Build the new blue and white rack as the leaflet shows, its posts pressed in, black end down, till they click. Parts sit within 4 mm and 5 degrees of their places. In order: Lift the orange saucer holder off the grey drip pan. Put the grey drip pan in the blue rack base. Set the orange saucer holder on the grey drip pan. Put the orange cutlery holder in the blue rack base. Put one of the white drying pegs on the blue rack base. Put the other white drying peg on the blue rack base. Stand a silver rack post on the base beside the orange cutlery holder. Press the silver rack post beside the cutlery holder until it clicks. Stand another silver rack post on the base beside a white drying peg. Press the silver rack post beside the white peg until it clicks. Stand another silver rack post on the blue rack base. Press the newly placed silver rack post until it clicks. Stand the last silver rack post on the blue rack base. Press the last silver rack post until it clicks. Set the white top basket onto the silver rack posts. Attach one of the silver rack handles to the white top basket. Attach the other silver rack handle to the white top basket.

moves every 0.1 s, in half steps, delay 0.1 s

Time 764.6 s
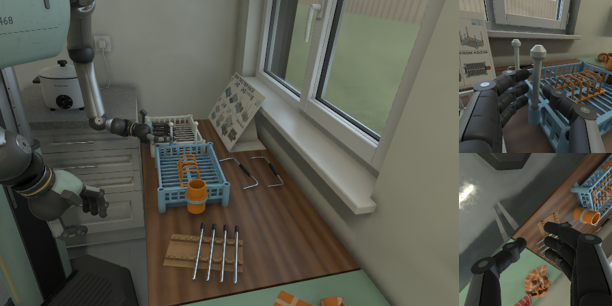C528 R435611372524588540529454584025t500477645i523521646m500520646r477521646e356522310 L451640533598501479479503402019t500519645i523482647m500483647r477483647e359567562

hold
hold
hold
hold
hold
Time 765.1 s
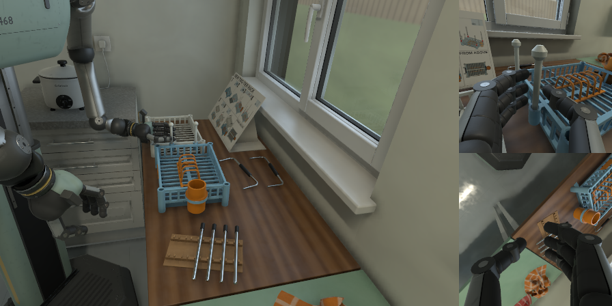C528 R435611372524588540529454584025t500477645i523521646m500520646r477521646e356522310 L451640533598501479479503402020t500520645i523482647m500482647r477482647e359567562

hold
L471500506e494496501
L445498511
L430498512505504502500
L429496507511508503500
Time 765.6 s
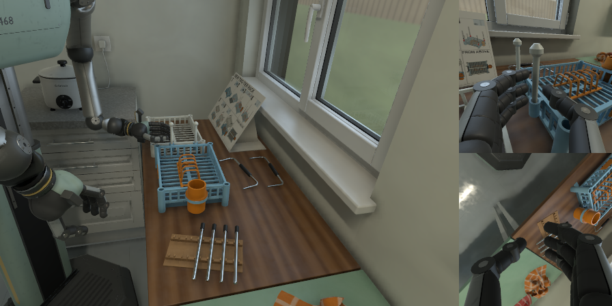C528 R436611373524588540529454584025t500477645i523521646m500520646r477521646e356522310 L445640534598502479479503402020t500520645i523482647m500482647r477482647e357566562

L440494493517512507500
L455490474522516509500
L480484449529520512500
L500478430534524514500
L518474417535526516500
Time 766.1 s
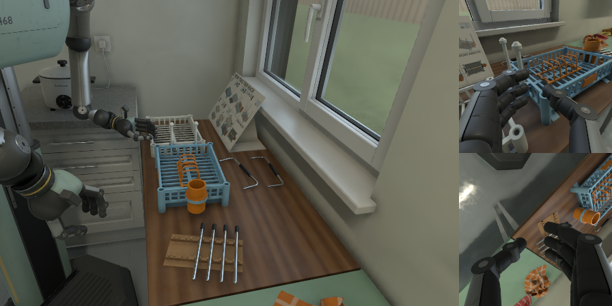C528 R435611373525588540529454584025t500477645i523521646m500520646r477521646e356522310 L432638529594513469467518407020t500520645i523482647m500482647r477482647e357556571

L529472408531528516500
L539470405529530517500e588464544
L541470409526530516500e590470534
L542472413524532517500
L541474414522532516500
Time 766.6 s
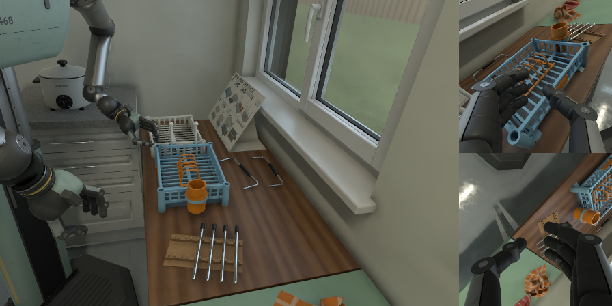C528 R435611373524588540529454584025t500477645i523521646m500520646r477521646e356522310 L439631504580538453441536428020t500520645i523482647m500482647r477482647e377546584

L538474413522534516500
L534476410520534517500
L533478406519534515500
L531478403519532515500
L523478414517526511500
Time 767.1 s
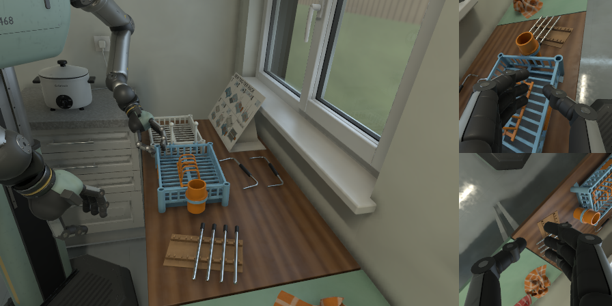C528 R435611373524588540529454584025t500477645i523521646m500520646r477521646e356522310 L449625479557558442418538457020t500520645i523482647m500482647r477482647e396544585

L516482431514518509500
L507490458
L502494486501504502500
hold
hold
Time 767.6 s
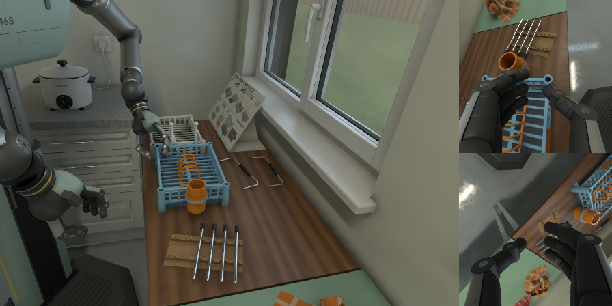C528 R435611372524588540529454584025t500477645i523521646m500520646r477521646e356522310 L452622464544568441410536474020t500520645i523482647m500482647r477482647e403552580

hold
B505495504
B513486510
B523475517
B531467522
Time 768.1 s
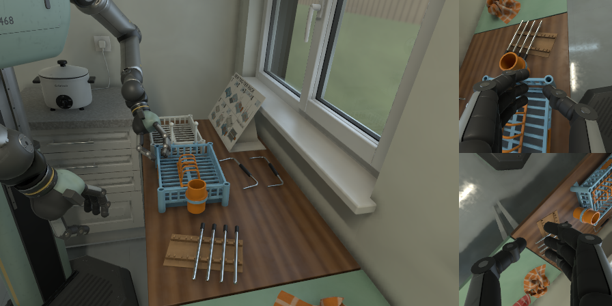C528 R437610372524588540528454584025t500477645i523521646m500520646r477521646e360522307 L453622464545567441411536473020t500520645i523482647m500482647r477482647e403551577

B538461527
B543457530
B544455532
B542457531
B538460528
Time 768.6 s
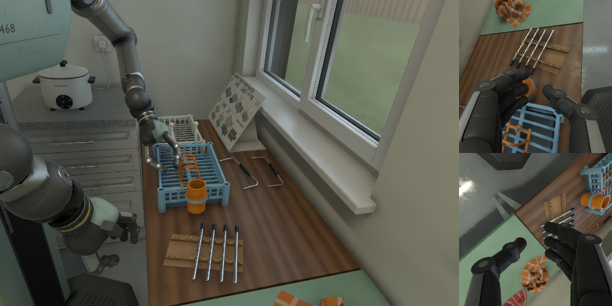C528 R460611353520588543520454586025t500477645i523521646m500520646r477521646e388522282 L466622446551567446414536464020t500520645i523482647m500482647r477482647e404551556

B533466524
B525474519
B517483512
B507493505
hold
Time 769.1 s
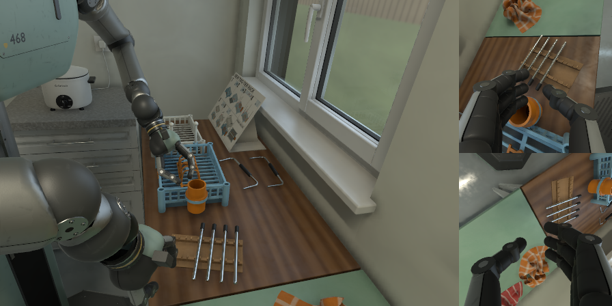C528 R478611341516588545513453588025t500477645i523521646m500520646r477521646e412521265 L477622434555568451417536457020t500520645i523482647m500482647r477482647e406551539

hold
hold
hold
hold
hold
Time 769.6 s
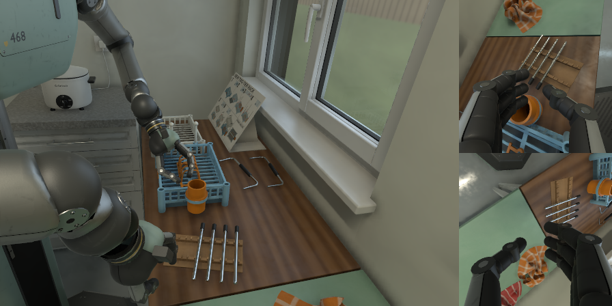C528 R478610343516588544512454588025t500477645i523521646m500520646r477521646e413522265 L476622436555567450417536457020t500520645i523482647m500482647r477482647e406551539

hold
hold
hold
L505510479506504503500
L516524453514510509500
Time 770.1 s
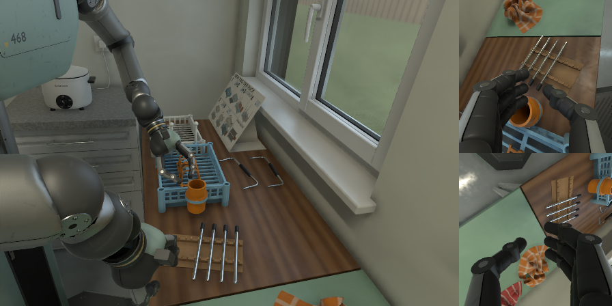C528 R478611342516588544512454588025t500477645i523521646m500520646r477521646e413522265 L477622435555567451417536457020t500520645i523482647m500482647r477482647e406551539

L525528440519514515500
L527526434522518520500
L525524431525520523500
L521524428529520521500
L514524418533520516500
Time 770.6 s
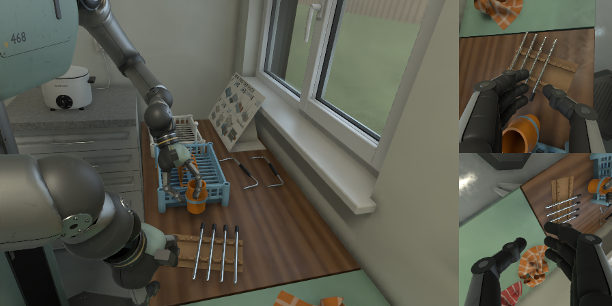C528 R478611342516588544512454588025t500477645i523521646m500520646r477521646e413522265 L482630420539582457408530474020t500520645i523482647m500482647r477482647e421569522

L507528409535518511500
L501532407537514506500
L495538412538510500500
L494546427536508495500
L495552446531506495500e536496405
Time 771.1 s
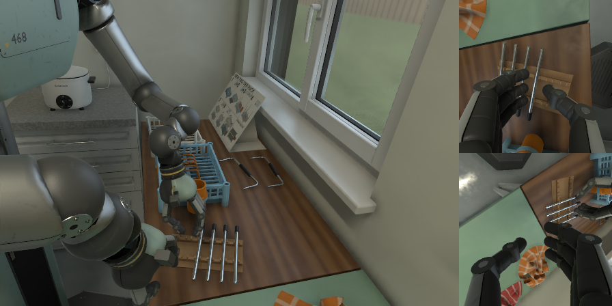C528 R478611342516588544512454588025t500477645i523521646m500520646r477521646e413521265 L485638397528594482404528496020t500520645i523482647m500482647r477482647e442583482

L504558473523504497500e541484445
L512554492515502499500e541480474
L508536503
hold
L496500502
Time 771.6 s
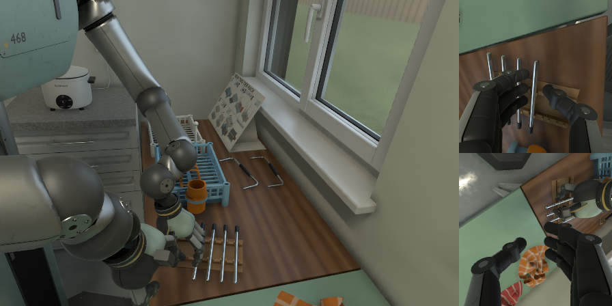C528 R478611342516588544512454588025t500477645i523521646m500520646r477521646e413521265 L487652389530595499405530505020t500520645i523482647m500482647r477482647e451580467

hold
L498502501
L506520503
L514538506497500499500
L516540505
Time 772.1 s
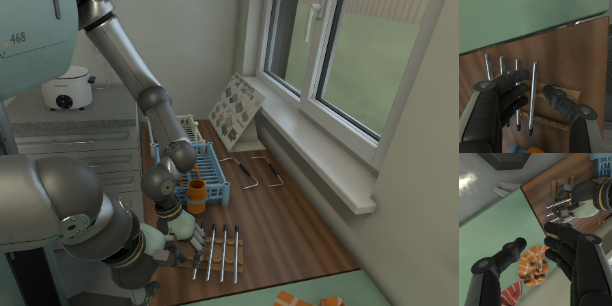C528 R478611342516588544512454588025t500477645i523521646m500520646r477521646e413521265 L487654389530595499405530505020t500520645i523482647m500482647r477482647e452579468

L512536505
L508528503
L505520502
hold
hold
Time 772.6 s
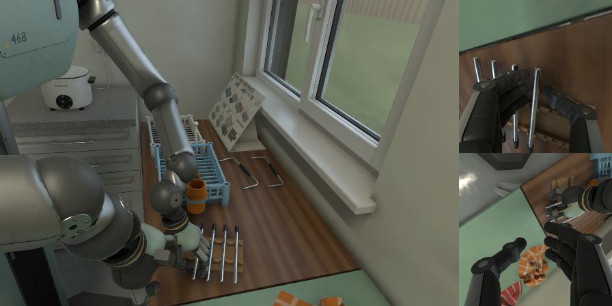C528 R478611342516588544512454588025t500477645i523521646m500520646r477521646e413521265 L491663390530595498405530505020t500520645i523482647m500482647r477482647e456576468

hold
Lt500498500i500503500m500502500r500503500
Lt500494500i500506500m500505500r500506500
hold
Lt500494500i500506500m500505500r500506500
Lt500494500i500506500m500505500r500506500
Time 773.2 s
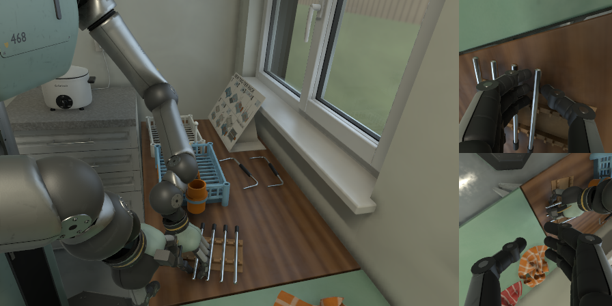C528 R478611342516588544512454588025t500477645i523521646m500520646r477521646e413521265 L491663390530595498405530505013t500516645i523486647m500485647r477486647e456576468

Lt500494500i500506500m500505500r500506500
Lt500500499i500501499m500505500r500501499
Lt500497499i500503499m500501500r500503499
Lt500492496i500505497m500503498r500506497
Lt500485494i500508497m500505497r500508497
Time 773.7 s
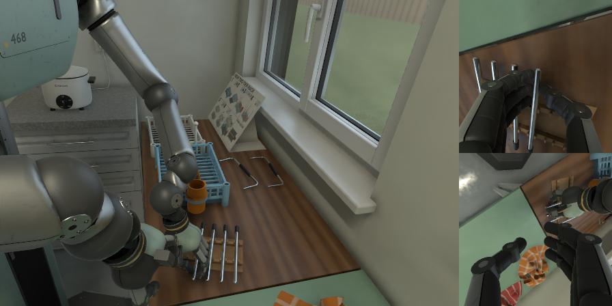C528 R478611342516588544512454588025t500477645i523521646m500520646r477521646e413521265 L491663390530595498405531505007t500514646i523490647m500490647r477489647e456576468

Lt500482492i500509496m500507496r500510496
Lm500507497
hold
Lt500484493r500510496
hold
L498496501
L499474503
L499448503e497502504
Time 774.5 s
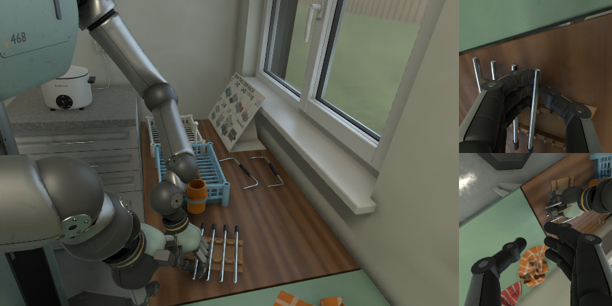C528 R478611342516588544512454588025t500477645i523521646m500520646r477521646e413521265 L491663390530595498405530505005t500512645i523490647m500490646r477490647e456576468

L500428504493500499500e495502516
L504420507483500498500
L516416519473498496500
L526416529466498495500
L534424539463498494500
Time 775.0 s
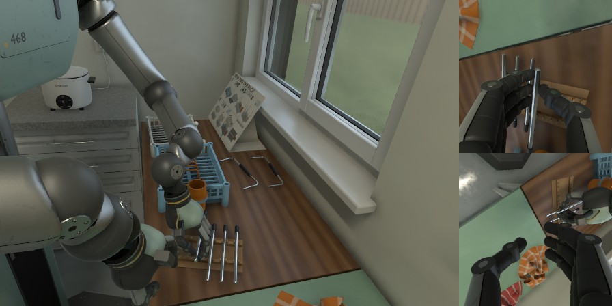C528 R478611342516588544512453588025t500477645i523521646m500520646r477521646e413521265 L493645391532594487405533500005t500512645i523490647m500490646r477490647e454577478

L538430548461498493500
L538436555461500493500e481456616
L537438562461500495500e472452611
L533440568460498496500e460452604
L529440573460498496500
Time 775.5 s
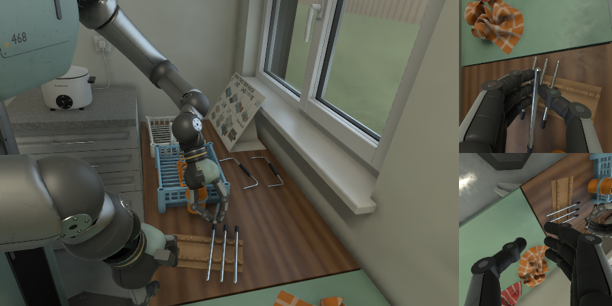C528 R478611342516588544512454588025t500477645i523521646m500520646r477521646e413521265 L503626403536582456407534487005t500512645i523490647m500490646r477490647e449567508

L525442579460500496500
L521442584461500498500
L517444588461500498500
L513446590459500499500
L508448593460498501500
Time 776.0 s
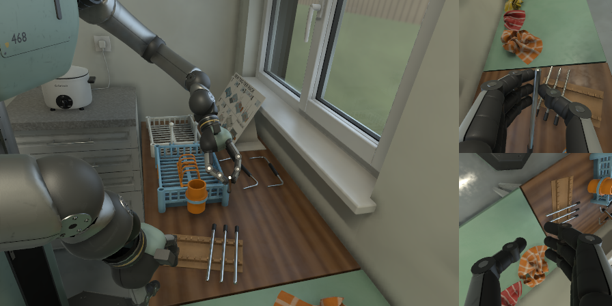C528 R478611342516588544512454588025t500477645i523521646m500520646r477521646e413521265 L510610424538560430408529474005t500512645i523490647m500490646r477490647e435551532

L502450596460498501500
L498454596458500502500e465442536
L496458597459500503500e472448528
L493466596461500502500
L491478590459498503500
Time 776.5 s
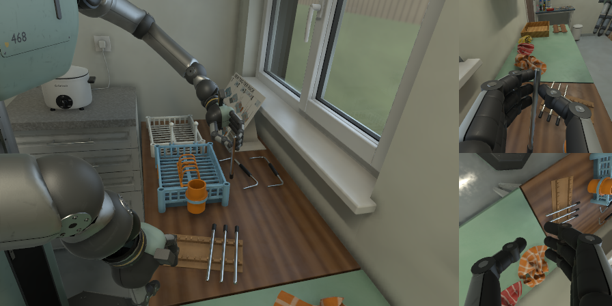C528 R478611342516588544512454588025t500477645i523521646m500520646r477521646e413521265 L511596449538531413408515465005t500512645i523490647m500490646r477490647e424534545

L490496575461498502500
L489514557465498502500
L491534534473498500500
L494544514484500499500
L496530502491500500500
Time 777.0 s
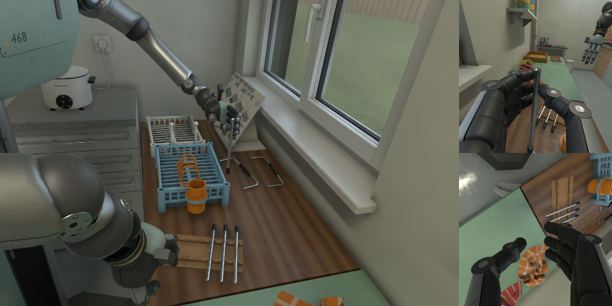C528 R478611342516588544512454588025t500477645i523521646m500520646r477521646e413522265 L509596467539503408408502461005t500512645i523490647m500490646r477490647e419540544

L497510499
L497500499
hold
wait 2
L498498496
hold
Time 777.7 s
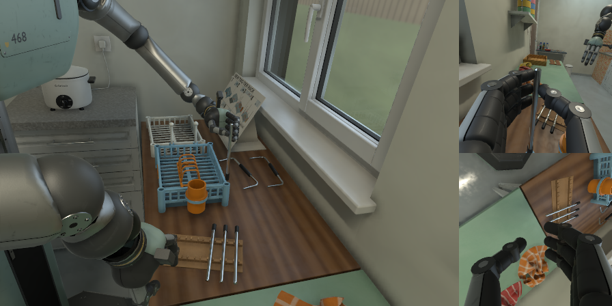C528 R478611342516588544512454588025t500477645i523521646m500520646r477521646e413522265 L509600467539499408408500461005t500512645i523490647m500490646r477490647e419545541

hold
hold
L498506496503500501500
L499512494
L500514496
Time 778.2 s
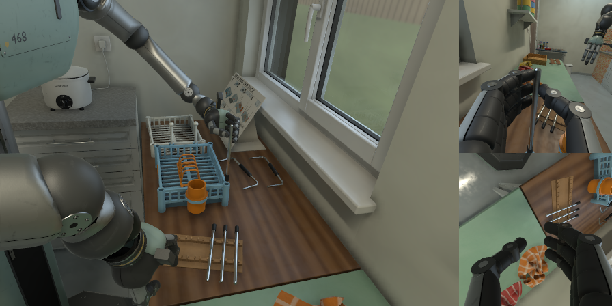C528 R478611342516588544512454588025t500477645i523521646m500520646r477521646e413522265 L509601467539500408408500461005t500512645i523490647m500490646r477490647e419545541

L497512499
L498512501
L497514499
L497522499
L497528499
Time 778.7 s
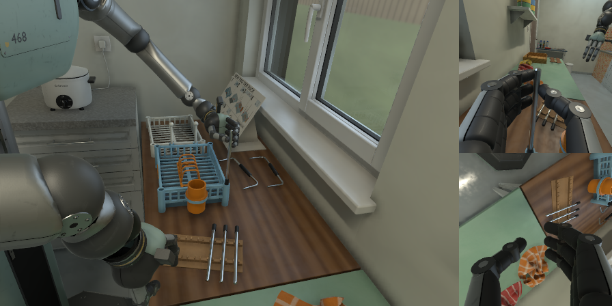C528 R478611342516588544512454588025t500477645i523521646m500520646r477521646e413522265 L509605466539501408408500461005t500512645i523490647m500490646r477490647e420547540

L497522499
L498512501
hold
hold
hold
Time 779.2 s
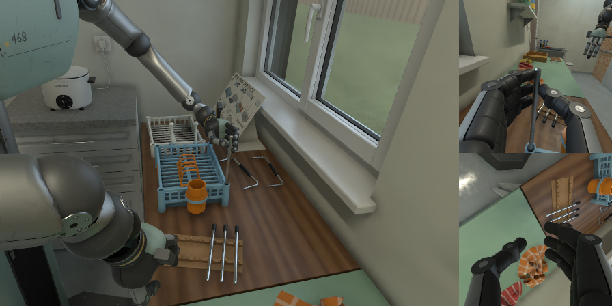C528 R478611342516588544512454588025t500477645i523521646m500520646r477521646e413521265 L510610466539500408408500461005t500512645i523490647m500490646r477490647e421551538

hold
Lt500488495i500507498m500505498r500508497
Lt500496498i500502499m500502499r500503499
Lt500501500i500499500m500499500r500499500
L497498499
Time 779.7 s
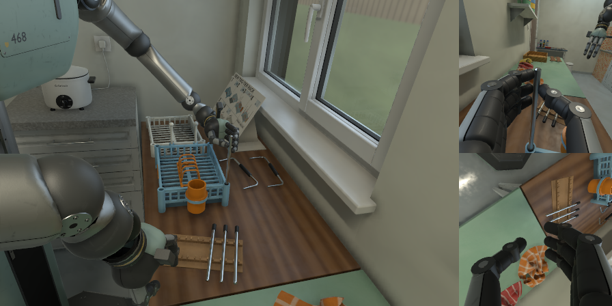C528 R478611342516588544512454588025t500477645i523521646m500520646r477521646e413522265 L510610466539500408408500461006t500513645i523490647m500489646r477490647e421550538

Lt500501500i500499500m500499500r500499500
Li500499500m500499500r500499500
Lt500503500i500497500m500497500r500497500
Lt500507500i500493500m500493500r500493500
Lt500506499m500494500r500494499
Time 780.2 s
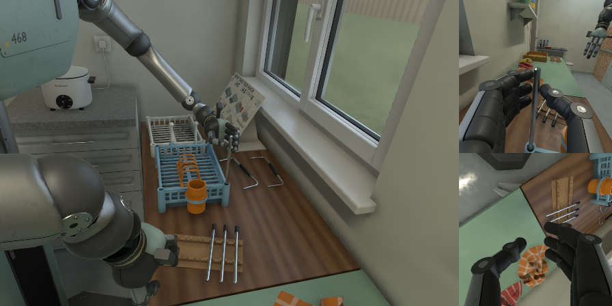C528 R478611342516588544512454588025t500477645i523521646m500520646r477521646e413522265 L509610466539501408408500461011t500515645i523487647m500487646r477487647e421550538

Lt500504499i500496499m500496500
hold
hold
L497492499
L497464499
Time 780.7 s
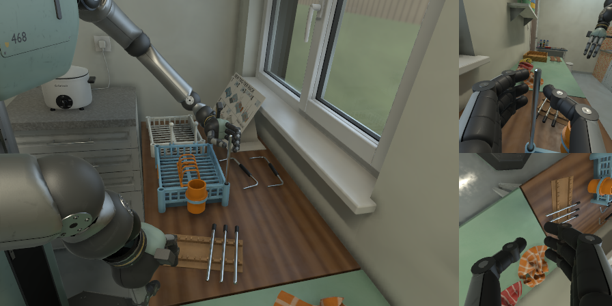C528 R478611342516588544512454588025t500477645i523521646m500520646r477521646e413522265 L509610466539501408408500461020t500520645i523482646m500482646r477482647e421550538

L499432498t500499500
L498416496
L496420497e494444528
L496450497
L497482499
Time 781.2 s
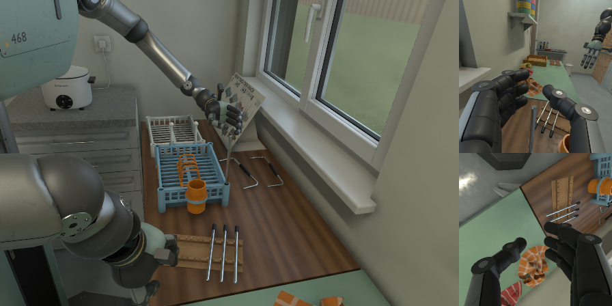C528 R478611342516588544512454588025t500477645i523521646m500520646r477521646e413522265 L509592466539501408408500461020t500519645i523482646m500482646r477482647e418540544

hold
hold
hold
hold
hold
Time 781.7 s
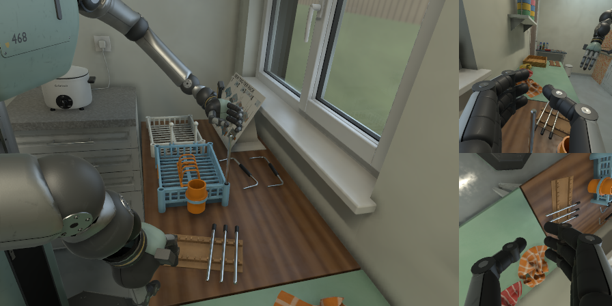C528 R478611342516588544512454588025t500477645i523521646m500520646r477521646e413522265 L510592466539501408408500461020t500519645i523482646m500482646r477482647e418538544

hold
hold
L487500471
L475500443
L471500432
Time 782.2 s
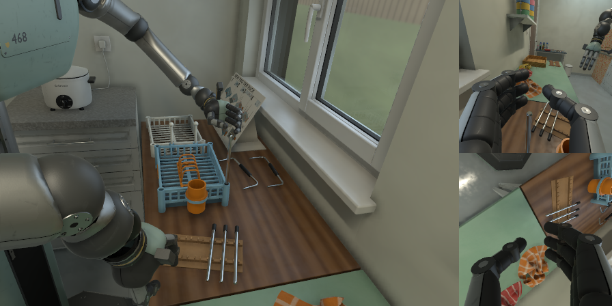C528 R478611342516588544512454588025t500477645i523521646m500520646r477521646e413522265 L508592462539501408408500461020t500519645i523482646m500482646r477482647e418538544

L473500435
L481506460
L491512487
L498512501
L499510503
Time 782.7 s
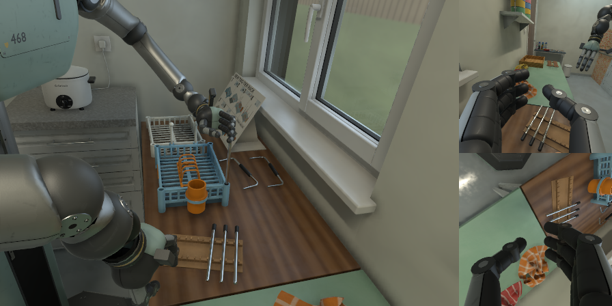C528 R478611342516588544512454588025t500477645i523521646m500520646r477521646e413522265 L504594451539501408408500461020t500519645i523482646m500482646r477482647e417542543

L498508501501500502500
hold
hold
Lr500501500
L496508502
L495516503
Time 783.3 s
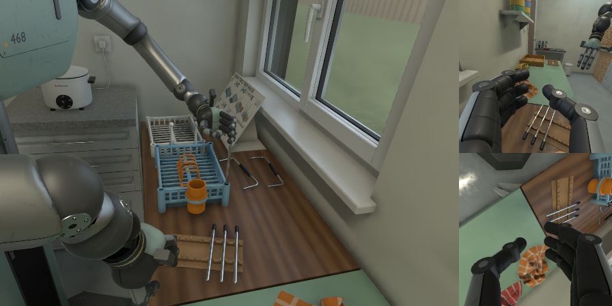C528 R478611342516588544512454588025t500477645i523521646m500520646r477521646e413522265 L504594451539502408408501461020t500519645i523482646m500482646r477482647e418542543

L495524503
L495532503
L495538503
L495538503
L496534505
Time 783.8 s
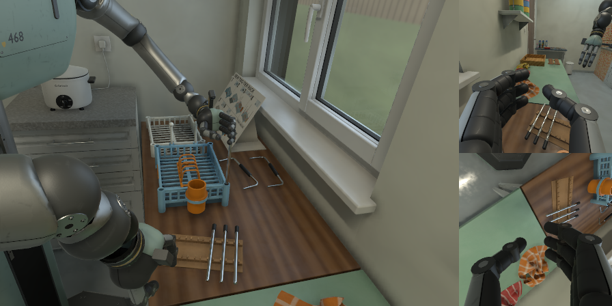C528 R478611342516588544512454588025t500477645i523521646m500520646r477521646e413522265 L504595451539502408408505461020t500519645i523482646m500482646r477483646e418543542

L497522506
L497510506
L496504505
L496500505
Lr500499500
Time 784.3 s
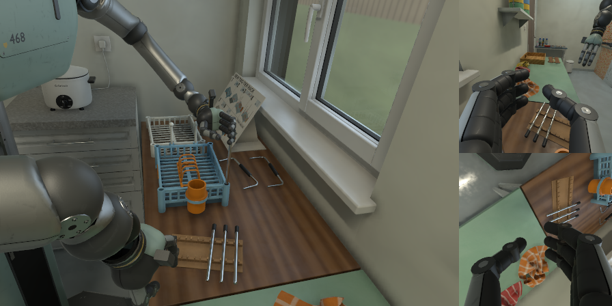C528 R478611342516588544512454588025t500477645i523521646m500520646r477521646e413522265 L504595451539504408408504461020t500519645i523482646m500482646r477483646e418542543

hold
hold
hold
L499478503499500503500
L500452500504500503500
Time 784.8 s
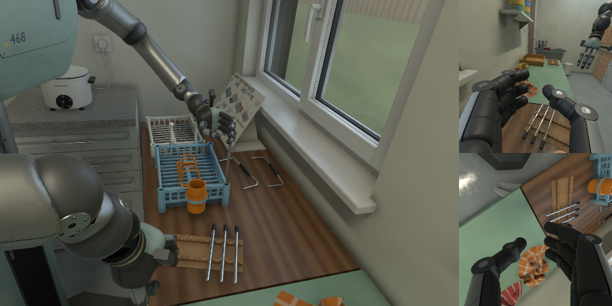C528 R478611342516588544512454588025t500477645i523521646m500520646r477521646e413522265 L504594451539502408408501461020t500519645i523482646m500482646r477482646e417542543

L502442495514504497500
L501452484528506492500
L506470472536508488500
L509488461540508486500
L510508454543508482500
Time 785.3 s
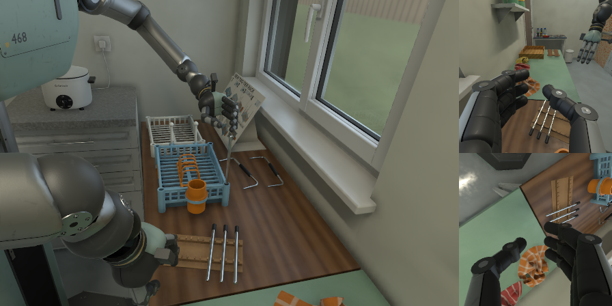C528 R478611342516588544512454588025t500477645i523521646m500520646r477521646e413522265 L505584448536518408407512466020t500519645i523482646m500482646r477482647e420528547

L508522451544508480500
L507534444542508481500
L505542441543506482500
L504550437543502482500
L500556435542500485500
